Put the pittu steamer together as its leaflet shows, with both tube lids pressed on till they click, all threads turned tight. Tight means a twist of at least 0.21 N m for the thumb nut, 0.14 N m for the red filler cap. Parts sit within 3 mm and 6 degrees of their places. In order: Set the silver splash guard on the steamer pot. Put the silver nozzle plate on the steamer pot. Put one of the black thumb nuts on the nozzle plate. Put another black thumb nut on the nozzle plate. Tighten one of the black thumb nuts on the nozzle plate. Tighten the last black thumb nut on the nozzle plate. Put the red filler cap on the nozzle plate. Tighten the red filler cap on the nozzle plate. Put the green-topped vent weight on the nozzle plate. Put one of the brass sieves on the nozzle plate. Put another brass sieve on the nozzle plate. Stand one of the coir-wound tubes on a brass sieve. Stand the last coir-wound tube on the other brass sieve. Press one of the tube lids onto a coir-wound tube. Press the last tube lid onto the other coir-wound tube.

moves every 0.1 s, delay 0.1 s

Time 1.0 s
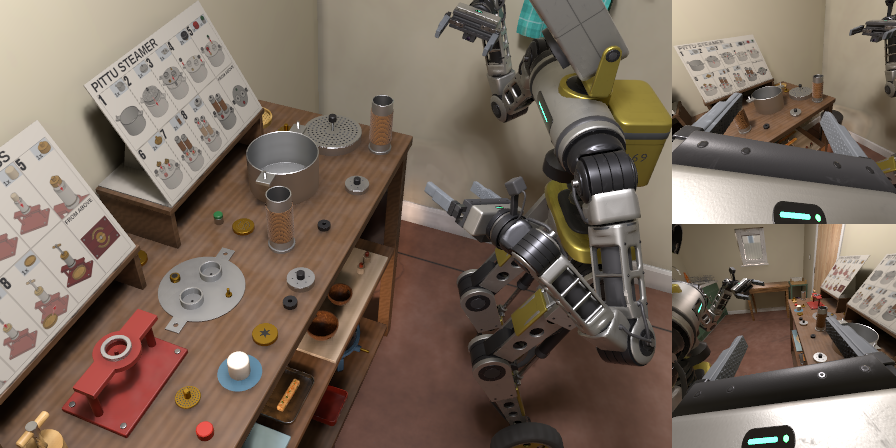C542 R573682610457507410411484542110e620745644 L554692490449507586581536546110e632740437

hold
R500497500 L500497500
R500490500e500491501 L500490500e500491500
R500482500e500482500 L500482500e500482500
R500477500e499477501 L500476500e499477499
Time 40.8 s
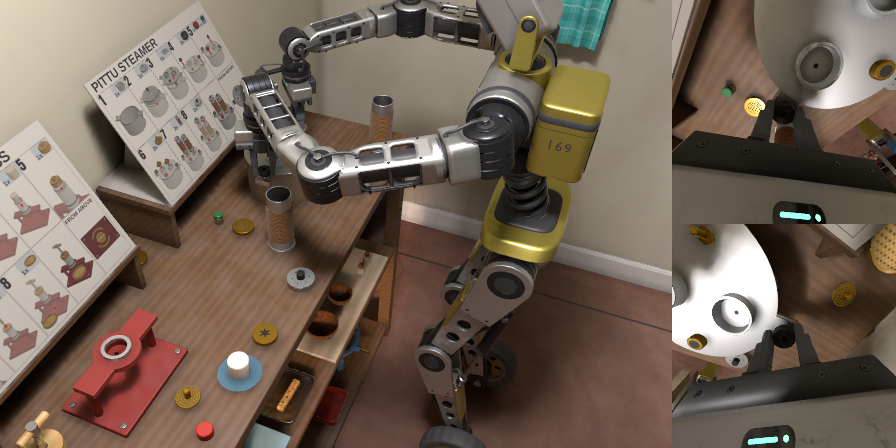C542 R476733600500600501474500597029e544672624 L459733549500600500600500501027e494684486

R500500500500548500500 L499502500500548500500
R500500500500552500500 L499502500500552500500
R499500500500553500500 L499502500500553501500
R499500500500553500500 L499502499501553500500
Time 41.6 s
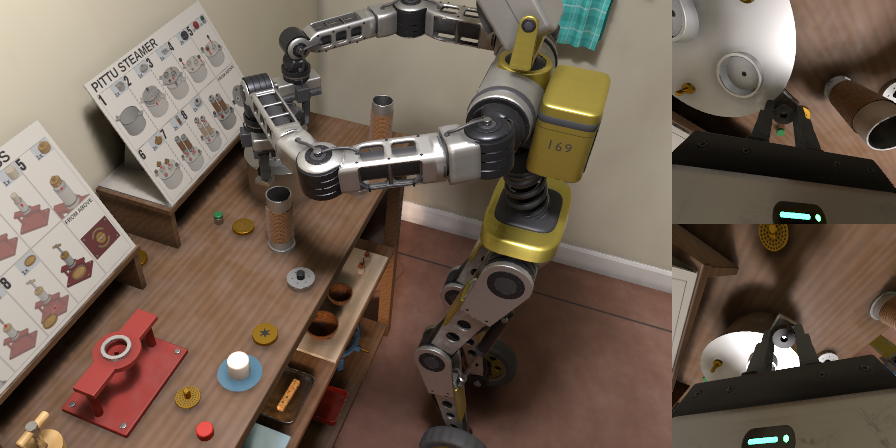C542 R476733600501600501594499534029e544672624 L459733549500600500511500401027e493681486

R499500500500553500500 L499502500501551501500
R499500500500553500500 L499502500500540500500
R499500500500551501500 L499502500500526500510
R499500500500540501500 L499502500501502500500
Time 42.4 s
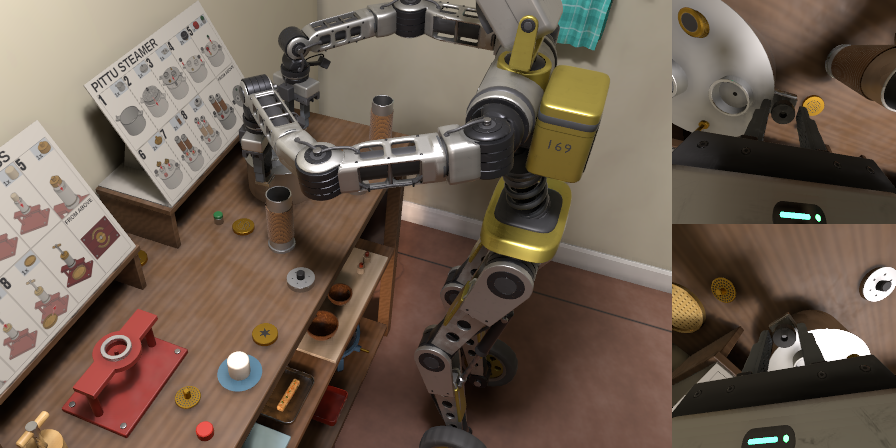C542 R476733600501600500580499440037e543672624 L459733548500600500484500401037e493681485

R500501500500451500500 L500500500500445500500
R500500500500447500500 L500500500500445500500
R500500500500447500500 L500500500500445500500
R500500500500447500500 L501500500500445499500
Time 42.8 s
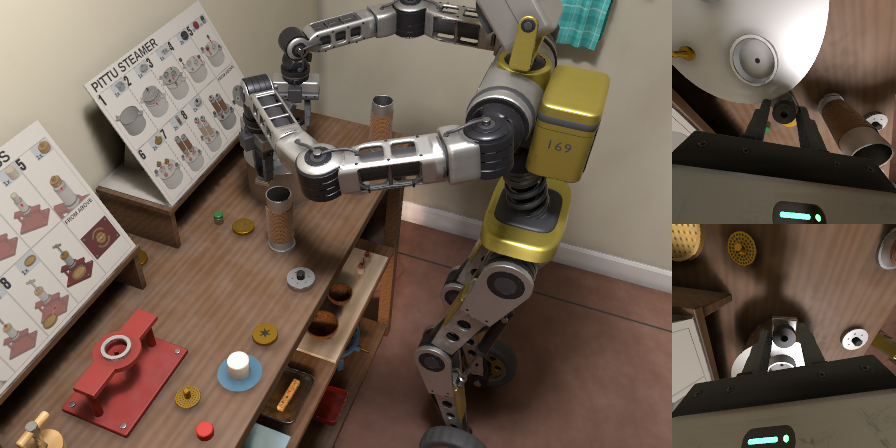C542 R476733600501600500600499507037e544672624 L459733549500600500560500420037e494682485

R500500500500446500500 L500500500500445499500
R500500500500446500500 L500500500500445500500
R500500500500447500500 L500500500500445500500
R500500500500447500500 L500500499500445500500
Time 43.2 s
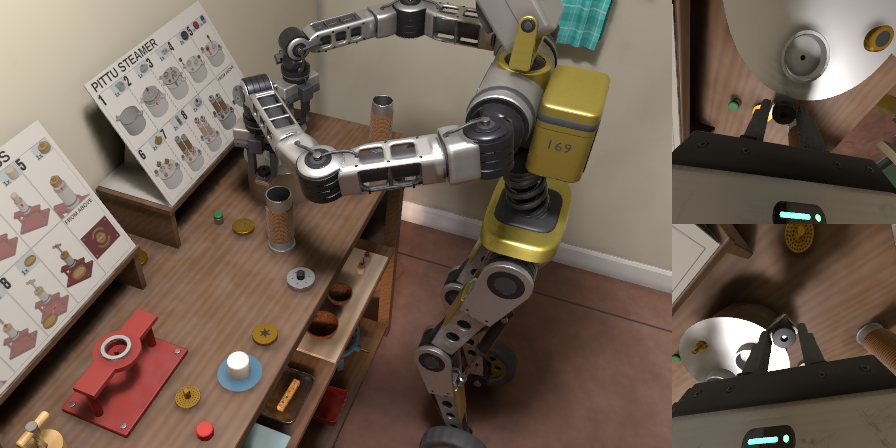C542 R476733600500600500566499576037e544672624 L459733549500600500599500489037e494683486

R500500500500446500500 L500501499500445500500
R500500500500446499500 L500501500500445500500
R500500500500447499500 L500500500500445500500
R500500500499447500500 L500499500500445500500
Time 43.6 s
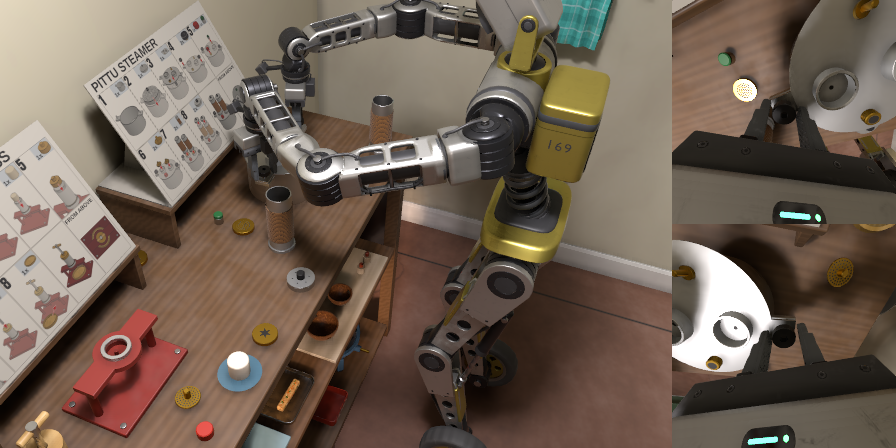C542 R476733600501600501492499600037e544672624 L459733549500600500576500565037e494684486

R500500500499446500500 L500500500500446500500
R500500500500446500500 L500500501500446499500
R500501500500447500500 L500500500500445499500
R500501500500447500500 L500500500500445500500
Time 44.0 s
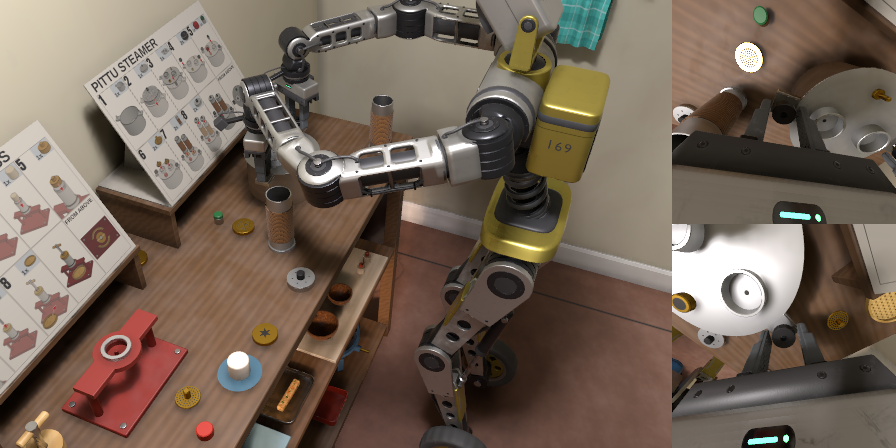C542 R476733600500600500424500565037e544673624 L459733549501600501506499600037e494686486

R500500500500447500500 L500500500500445500500
R500500500500446499500 L500500500500445500500
R500500501500446499500 L500501500499445500500
R500500500500447500500 L500500500500445499500
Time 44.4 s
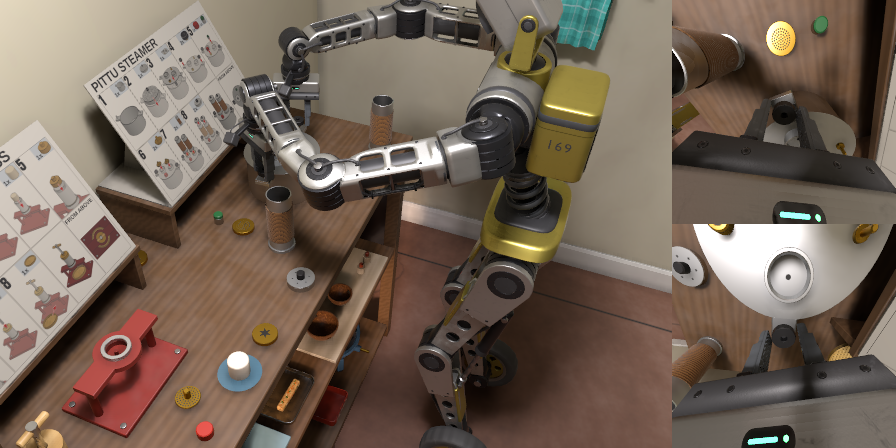C542 R476733600501600500400501491037e544673624 L459733548500600500432500573037e495688486

R500500500500447500500 L500500500500447499500
R500500500500446500500 L500500500500458500500
R500500500500446499500 L500500500500472500484
R500500500500447499500 L500500500500486500500
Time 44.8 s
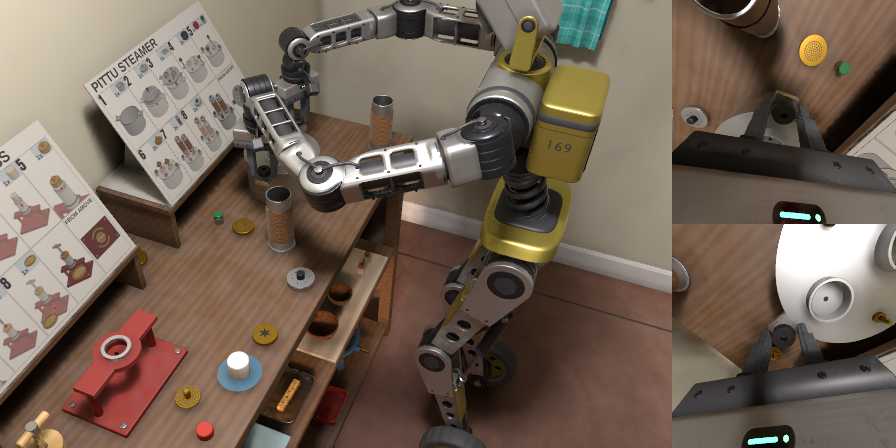C542 R476733600500600500436500423037e544673624 L459733549500600500401500514033e495690487

R500500500500449500500 L500500500500495500500
R500500500499459500500
R500500500500472500500
R500500500500486500500
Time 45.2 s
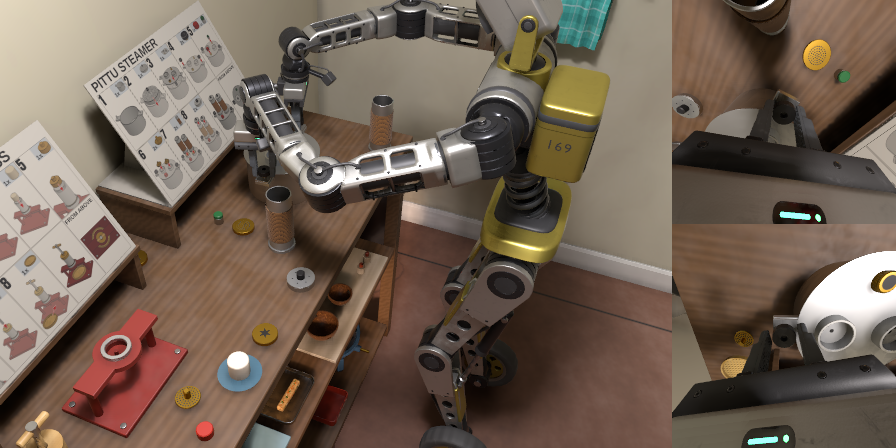C542 R476733600500600500497500400037e544673624 L459733549500600500400500506029e495690487

hold
R500500500
R500500500500500500484
hold
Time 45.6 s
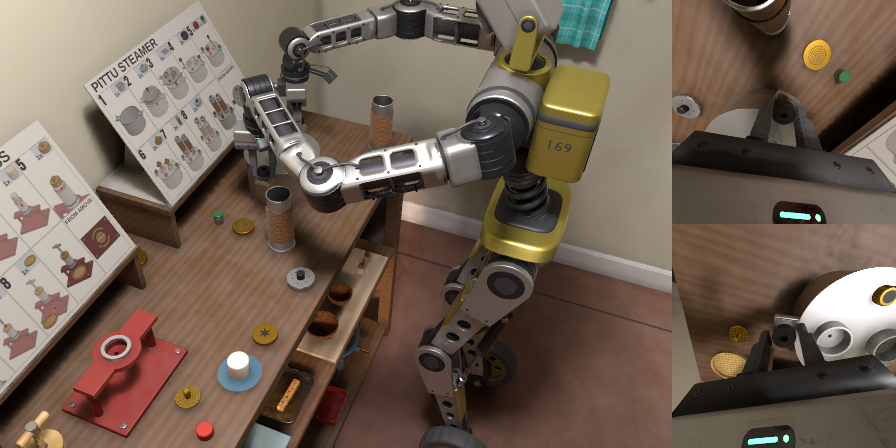C542 R476733600500600500505500400037e544673624 L459733549500600500400500506029e495690487

hold
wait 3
R500500500500513500500 L500500500500514500500
R500500500500528500500 L500500500500529500500
R500500500500541500500 L500500500500541500500
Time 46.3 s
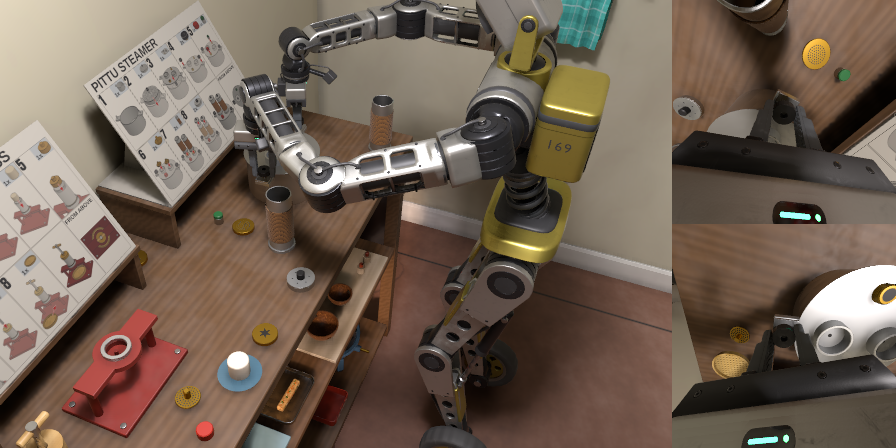C542 R476733600500600500498500400029e544673624 L459733549500600500401500513029e495690487

R500500500500549500500 L500500500500549500500
R500500500500552500500 L500500500500554500500
R500500500500553500500 L500500500500555501500
R500500500500554500500 L500500500500555501500
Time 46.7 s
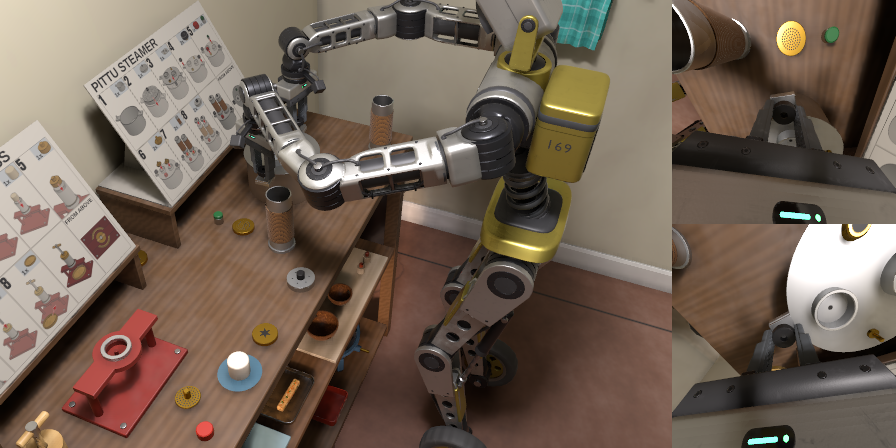C542 R476733600500600500436500423029e544673624 L459733549501600500432500573029e495688487

R500500500501554500500 L500500500500555500500
R500500500501553500500 L500500500500555500500
R500500500500553500500 L500500500500555500500
R500500500500554500500e500496500 L500500500500555500500
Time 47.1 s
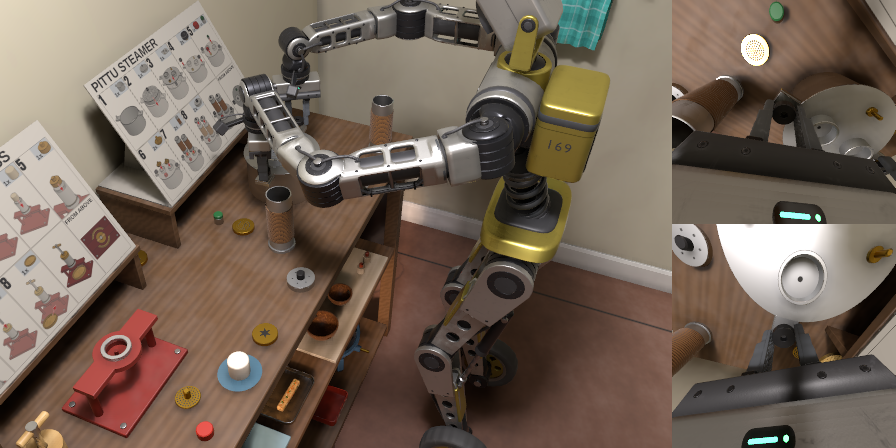C542 R476733600501600500400501491029e544673624 L459733549500600500506500600029e494686486

R500500500501554500500 L500500500500555500500
R500500500501554500500 L500500500501555500500
R500500500500553500500 L500500500501555500500
R500500500500553501500 L500500500500555500500
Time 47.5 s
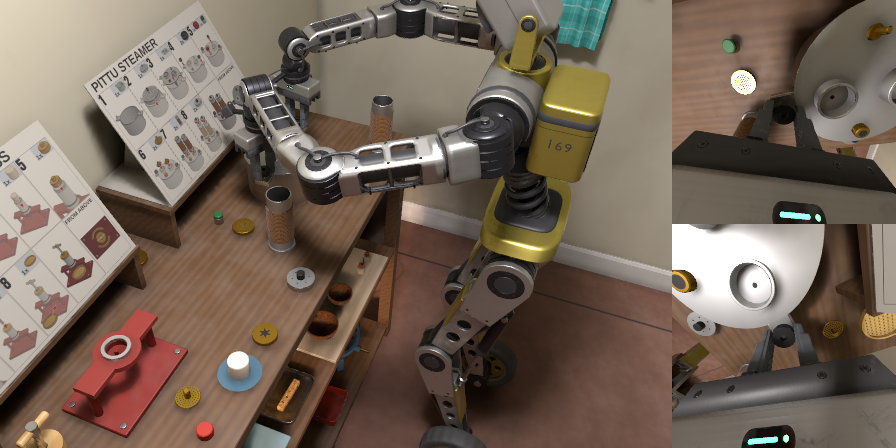C542 R476733600501600500424501565029e544672624 L459733549501600500576500564029e494684486

R500500500501554501500 L500500500500555500500
R500500500501554500500 L500500500501555500500
R500500500501553500500 L500500499501555500500
R500500500501553500500 L500500499500555500500
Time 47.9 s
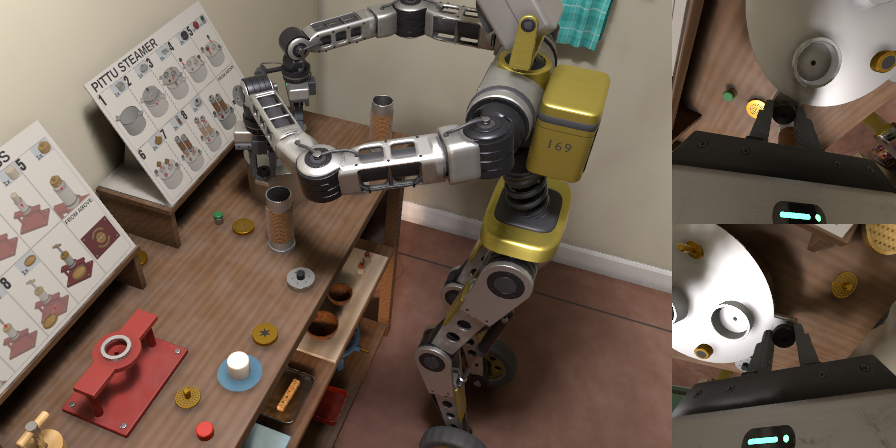C542 R476733600501600500493500600029e544672624 L459733549501600500599499489029e494682486

R500500500501554500500 L500500500500555501500
R500500500501554500500 L500500500500555501500
R500500500501554500500 L500500500500555500500
R500500500501554500500 L500500500500555500500
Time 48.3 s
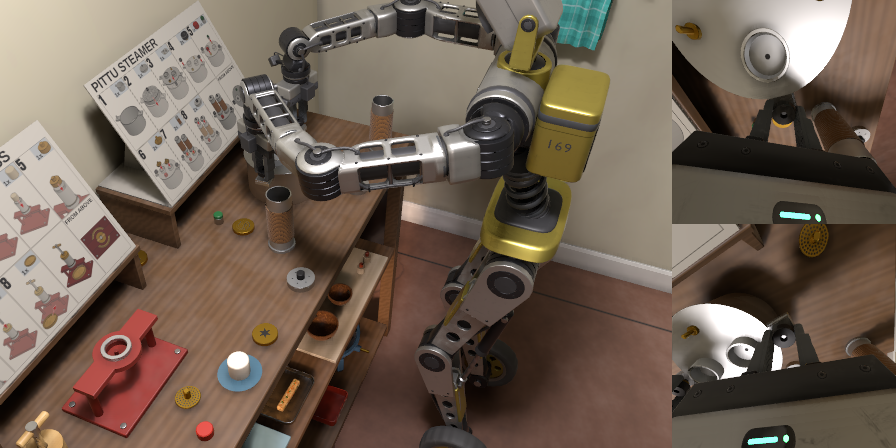C542 R476733600500600500566500576029e544672624 L459733549500600500560500420029e493681485

R500500500501553500500 L500500500500555501500
R500500500500553500500 L500500500500555500500
R500500500500554500500 L500500500500553500500
R500500500500554500500 L500500500500542500500
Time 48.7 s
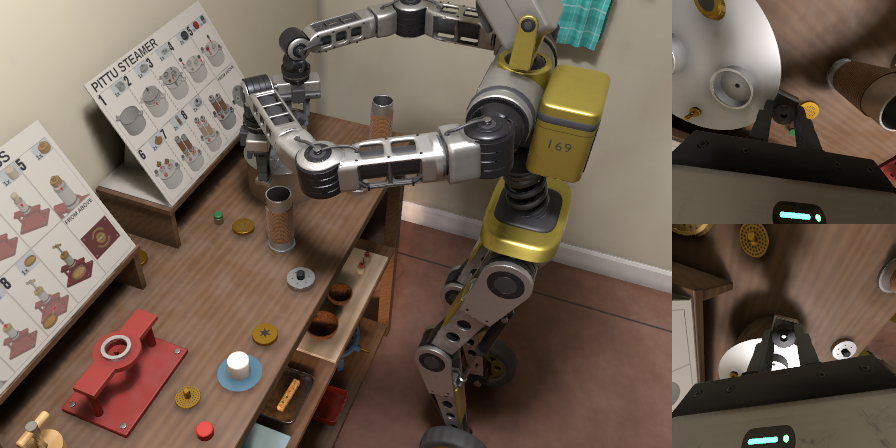C542 R476733600500600500600500507029e544672624 L459733549500600500484500401029e493680485

R500500500500551500500 L500500500500527500510
R500500500500541500500 L500500500500501500508
R500500500500526500510 L500500500500478500500
R500500500500501500508 L500500500500460500500
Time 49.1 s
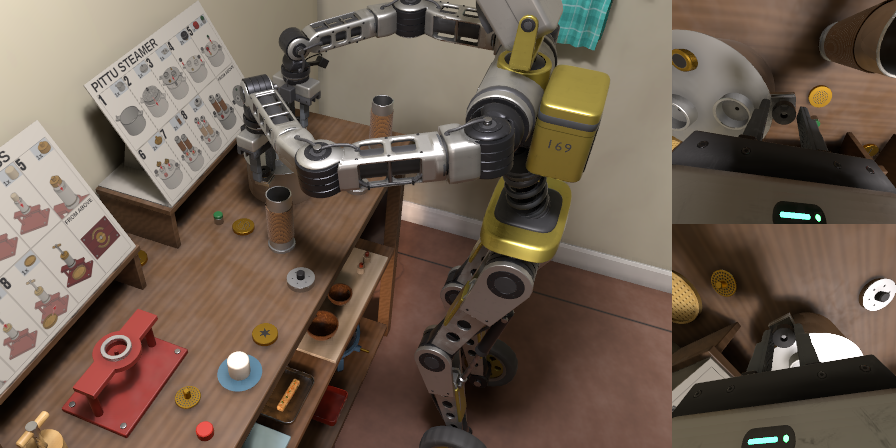C542 R476733600500600500580500440029e544672624 L459733549500600500449500414037e493679485

R500500500500478500500 L500500500500450500500
R500500500500461500500 L500501500500446500500
R500501500500451500500 L500501500500445500500
R500501500500447500500 L500500500500445500500
